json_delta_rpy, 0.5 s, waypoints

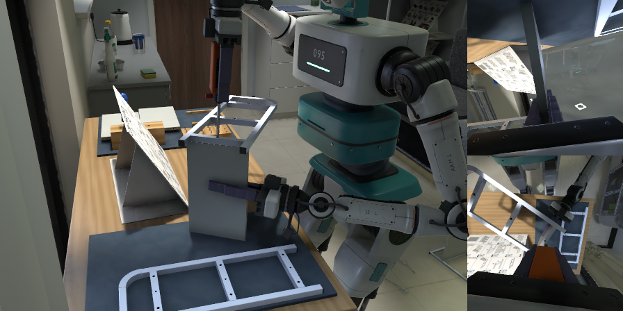R 434 48 382, 7 -1 -100, 25 97 1, 42. L 454 46 155, 76 -65 7, 64 76 4, 12. Base. Camera 797 914 675, -37 -82 -43, -91 41 0

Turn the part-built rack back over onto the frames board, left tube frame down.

{"right": {"position": {"x": 1.3, "y": 0.7, "z": -18.7}, "rotation": {"roll": 1.1, "pitch": 1.3, "yaw": -0.9}, "grip": 0.25}, "left": {"position": {"x": -0.8, "y": -0.4, "z": 1.3}, "rotation": {"roll": -1.0, "pitch": 0.8, "yaw": 0.2}, "grip": 0.00}, "base": {"forward": -0.4, "left": 0.0, "turn_left": 0.0}}
